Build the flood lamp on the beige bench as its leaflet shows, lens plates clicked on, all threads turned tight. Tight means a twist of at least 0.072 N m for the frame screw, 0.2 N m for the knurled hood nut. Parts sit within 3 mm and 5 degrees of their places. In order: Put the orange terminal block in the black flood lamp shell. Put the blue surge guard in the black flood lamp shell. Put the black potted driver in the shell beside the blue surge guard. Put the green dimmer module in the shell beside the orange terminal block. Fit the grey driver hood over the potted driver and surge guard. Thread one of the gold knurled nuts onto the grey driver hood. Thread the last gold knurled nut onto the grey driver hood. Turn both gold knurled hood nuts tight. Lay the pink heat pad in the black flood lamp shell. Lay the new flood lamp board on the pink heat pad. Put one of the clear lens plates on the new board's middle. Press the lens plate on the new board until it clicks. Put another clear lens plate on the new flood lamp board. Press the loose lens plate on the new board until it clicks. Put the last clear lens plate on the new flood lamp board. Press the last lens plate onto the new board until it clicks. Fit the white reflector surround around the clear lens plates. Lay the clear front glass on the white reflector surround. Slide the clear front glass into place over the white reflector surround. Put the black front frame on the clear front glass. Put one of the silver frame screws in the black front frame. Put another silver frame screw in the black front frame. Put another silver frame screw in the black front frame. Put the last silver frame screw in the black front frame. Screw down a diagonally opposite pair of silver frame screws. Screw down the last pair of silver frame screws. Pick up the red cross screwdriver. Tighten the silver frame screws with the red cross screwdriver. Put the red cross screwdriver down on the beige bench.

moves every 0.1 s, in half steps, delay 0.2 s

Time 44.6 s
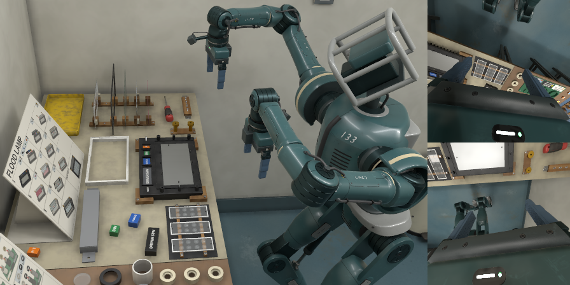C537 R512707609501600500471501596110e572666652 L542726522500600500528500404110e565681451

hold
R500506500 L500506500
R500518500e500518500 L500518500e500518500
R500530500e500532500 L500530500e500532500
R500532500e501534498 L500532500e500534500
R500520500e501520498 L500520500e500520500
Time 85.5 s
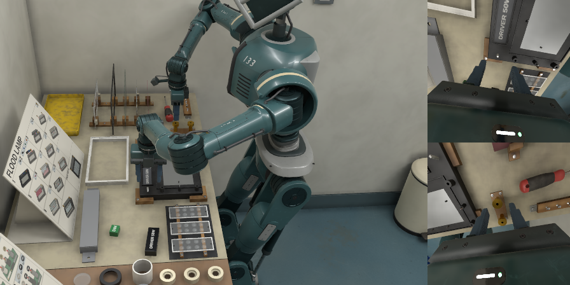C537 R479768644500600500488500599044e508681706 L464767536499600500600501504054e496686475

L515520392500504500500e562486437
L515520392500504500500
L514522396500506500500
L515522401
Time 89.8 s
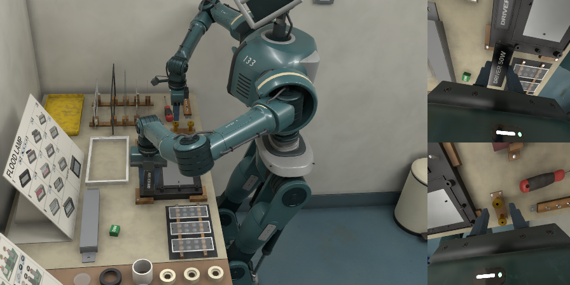C537 R479769644500600500488500599044e508681706 L463762542500600500600500507033e494684478

L488498596502496501500
L489512582502496501500
L491534551
L494550523
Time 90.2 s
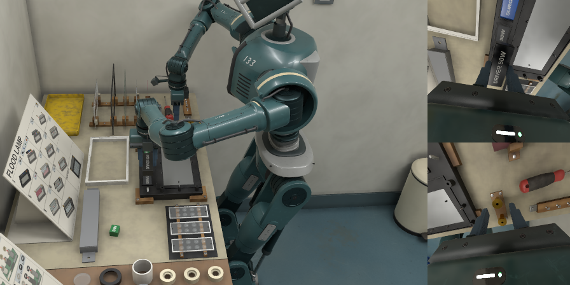C537 R479768644500600500488500599044e508681706 L460762562500600500599500511033e485686494

L498554506500500500500
L500544500
L500526500
L500510500
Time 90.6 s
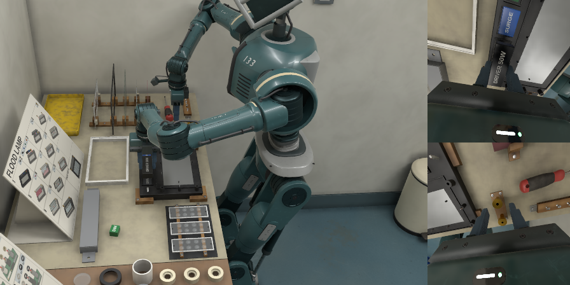C537 R479768644500600500488500599044e508681705 L459772566500600500599500512033e485692499

hold
hold
L500498500
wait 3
L500504500
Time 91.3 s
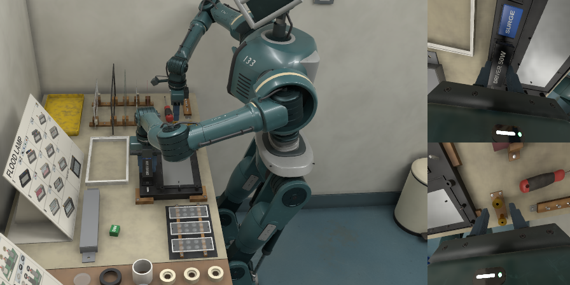C537 R479768644500600500488500599044e508681706 L459774566500600500599500511033e485693499

L499508498500498500500
L501510498
L500510500
L500510500
L500510500
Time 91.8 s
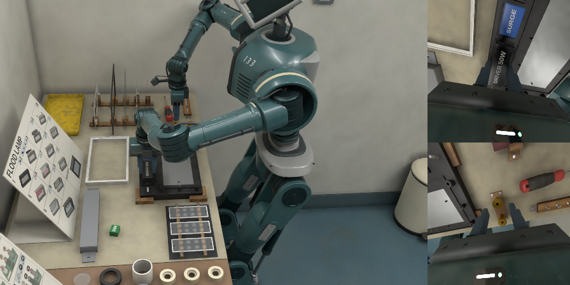C537 R479768644500600500488500599044e508681706 L459775565500600500599500512033e485694499

L500506500
hold
L500500500
hold
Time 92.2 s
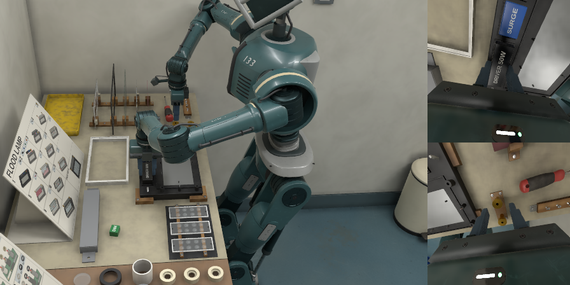C537 R479768644500600500488500599044e508681706 L459777565500600500599500512033e485695500

hold
L500500500500500500512
hold
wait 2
L500490500
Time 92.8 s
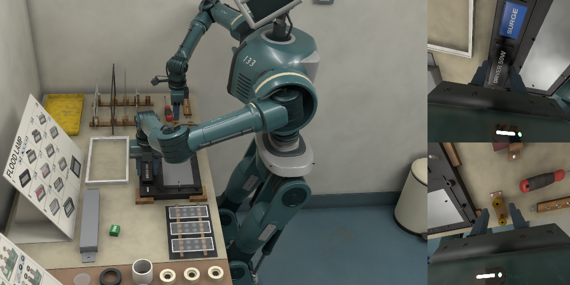C537 R479768644500600500488500599044e508681706 L459777565500600500599500512045e485695500

L500474500
L497460487500502500500
L490456466500504500500
L481468439500506500500
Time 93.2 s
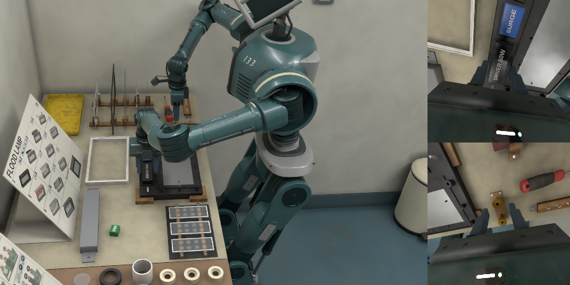C537 R479769644500600500488500599044e508681706 L459771564500600500599500511045e485692498

L473490419500510500500
L471506406500510500500
L470512401500510500500e527488445
L470514401500510500500
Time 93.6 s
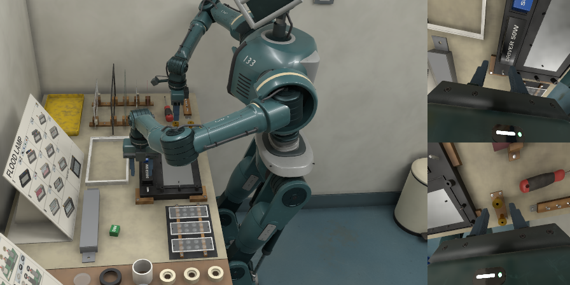C537 R479768644500600500488500599044e508681706 L454769549500600500600500506045e489689487

L469512403500512500500
L470514401500512500500
L469512403498510499500
L469512403498510499500
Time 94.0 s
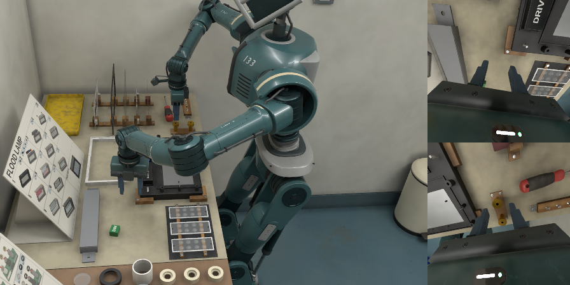C537 R479768644500600500488500599044e508681706 L447772526500600500600500497045e495688477

L472512410500510500500
L476510424499508502500
L483506444499506502500
L490504466
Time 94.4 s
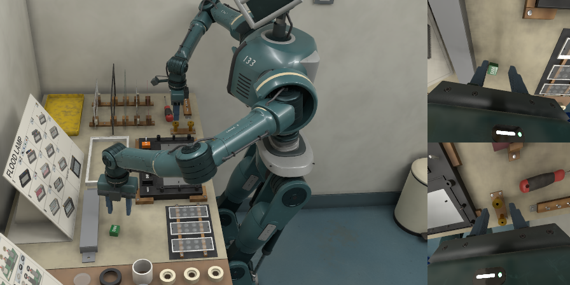C537 R479768644500600500488500599044e508681706 L442774510500600500600500491045e500688472

L495502486
hold
L498500499
hold
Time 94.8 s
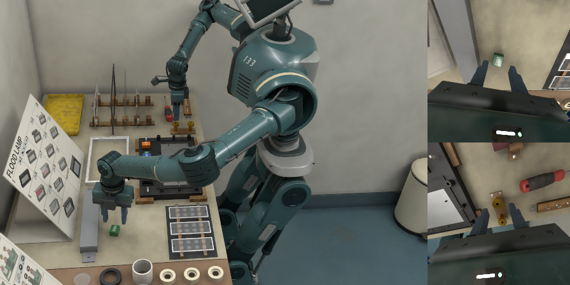C537 R479768644500600500488500599044e508681706 L441775506500600500599500490045e500689471

L500500500
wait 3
L498512499500502500500
L498524499
L498538499
L498544499
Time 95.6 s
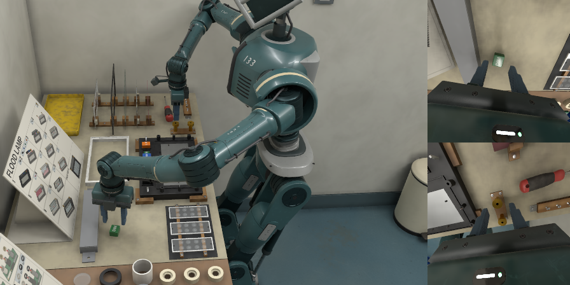C537 R479768644500600500488500599044e508681706 L441777506500600500599500489045e500690472

L501540498501500498500
L500530500
L500516500
L500506500
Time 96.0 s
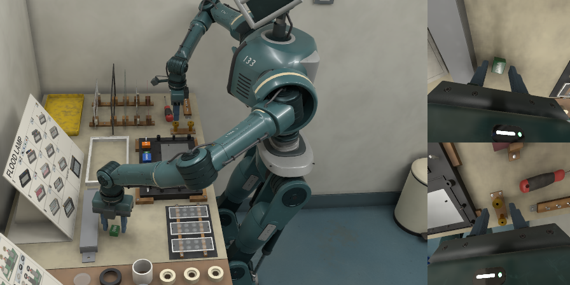C537 R479768644500600500488500599044e508681706 L440785506500600500599500489045e499694474

hold
L500500500500500500468
hold
hold
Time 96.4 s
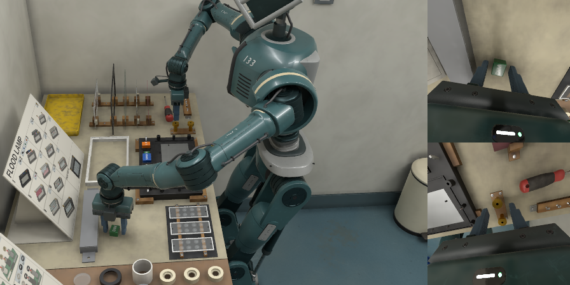C537 R479768644500600500488500599044e508681706 L440786506500600500599500489038e499695474

hold
hold
hold
hold
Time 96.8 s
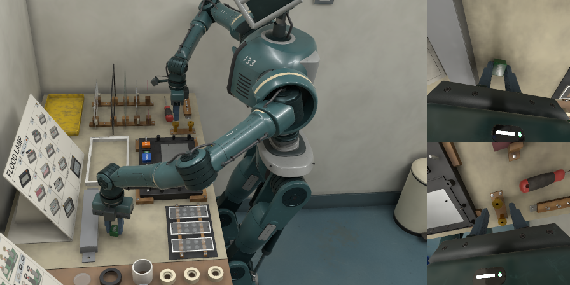C537 R479768644500600500488500599044e508681706 L440786506500600500599500489025e499695474

hold
L500480500
L501460504
L504442524
L509440552500496500500
L513448578498494499500e482468514
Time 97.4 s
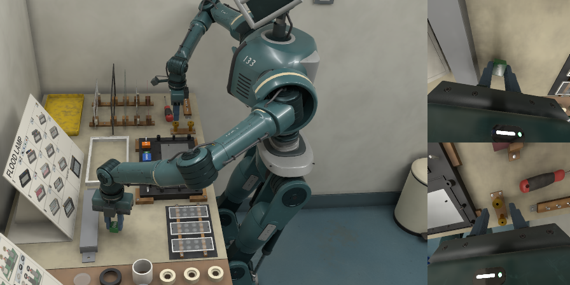C537 R479768644500600500488500599044e508681706 L441779507500600500599500489025e499691473

L517462595498492499500
L517470603500494500500
L517472603500492500500
L517474603500492500500
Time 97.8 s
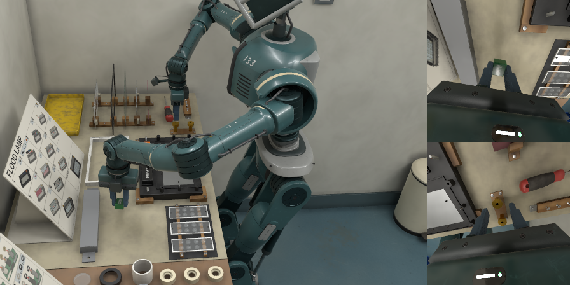C537 R479768644500600500488500599044e508681706 L444770526500600499600500494025e495686477

L519476604500492500500
L518480606500494500500
L518486606501494498500
L518490606501492498500
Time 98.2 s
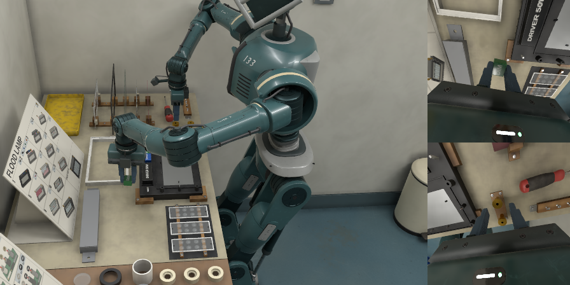C537 R479768644500600500488500599044e508681705 L447765547500600499600500499025e488686488

L518492606500492500500
L518492608499492502500
L518492606500492500500
L518492606500492500500
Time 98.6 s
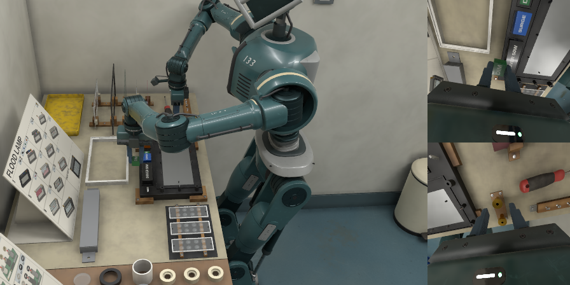C537 R479768644500600500488500599044e508681705 L451763572500600499600500506025e482687505

L517492603502492501500
L517502595502494501500
L512516580500494500500
L508536550
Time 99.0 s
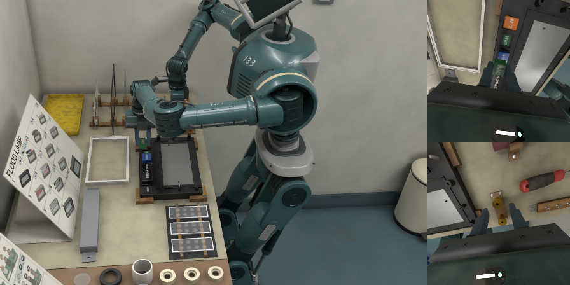C537 R479768644500600500488500599044e508681705 L455762593501600499599499511025e480689522

L501552519
L499554502
L501544498
L500526500
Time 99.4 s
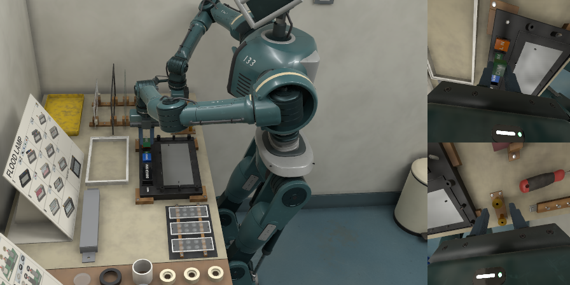C537 R479768644500600500488500599044e508681705 L455771597501600499599499512025e482694531

hold
hold
hold
hold
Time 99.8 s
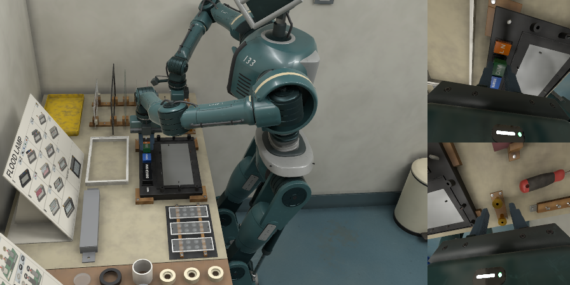C537 R479768644500600500488500599044e508681706 L456774597501600499599500512025e482696531

L498506499
L498510499501498502500
L500514500
L500512500
L500512500
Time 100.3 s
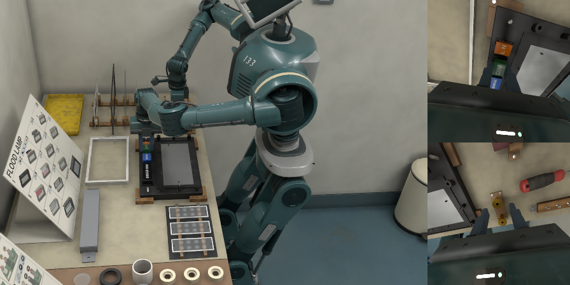C537 R479768644500600500488500599044e508681706 L455776597500600499599501513025e483697531

L500510500
L500508500
hold
hold
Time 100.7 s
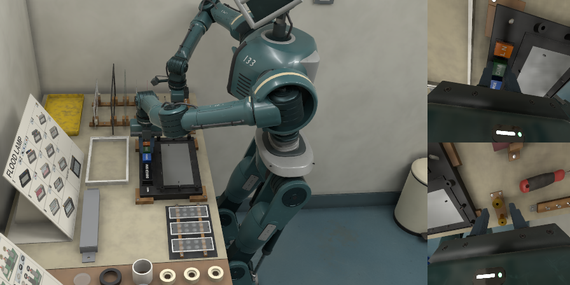C537 R479768644500600500488500599044e508681706 L455778597500600500599501513025e483698531

L500502500498500499512
hold
hold
hold
L500488500
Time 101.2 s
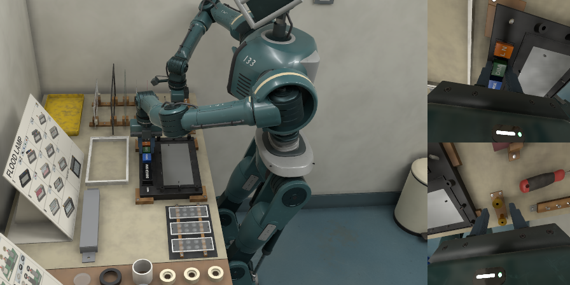C537 R479769644500600500488500599044e508681706 L455778597500600499599500513037e483698532

L500468500
L491452485500500500533
L481450460498500501500
L469460430493500502500
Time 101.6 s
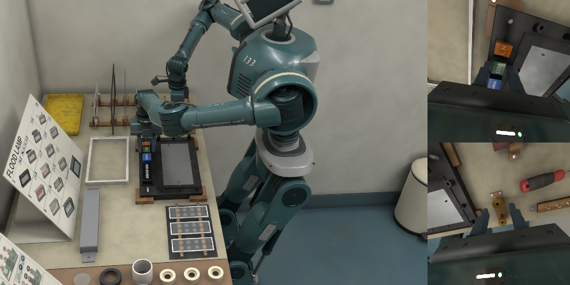C537 R479768644500600500488500599044e508681706 L455773596500600499599501512043e482695530

L459476409491498502500
L456490398489498501500
L455494395489498501500
L455494395489498501500
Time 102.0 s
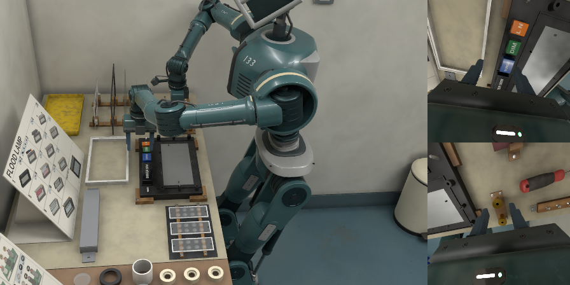C537 R479768644500600500488500599044e508681706 L448767582498600494599503513070e481690518

L453494395489498503500
L453494395489498503500
L453494395489498503500
L454492397489498501500
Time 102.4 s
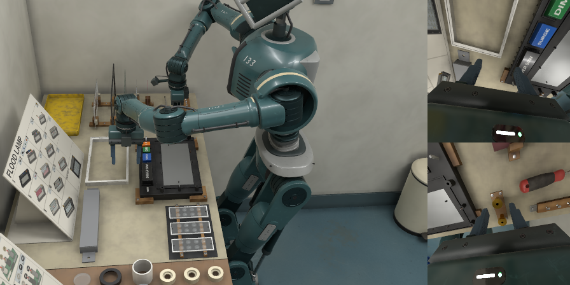C537 R479768644500600500488500599044e508681706 L439766560496599487599505514070e482687507

L454494397489498501500
L454494397489498503500
L456494400489498503500
L464494416491500502500
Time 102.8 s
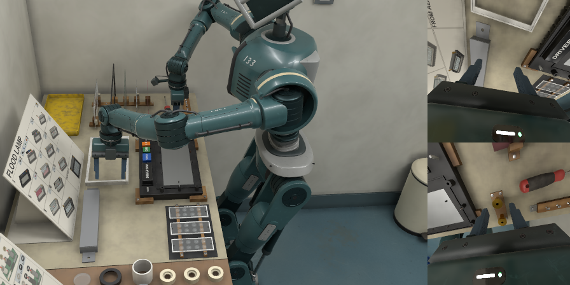C537 R479768644500600500488500599044e508681706 L428765535495597478599508515070e483685500

L473494437493500502500
L483496463
L492498483
hold
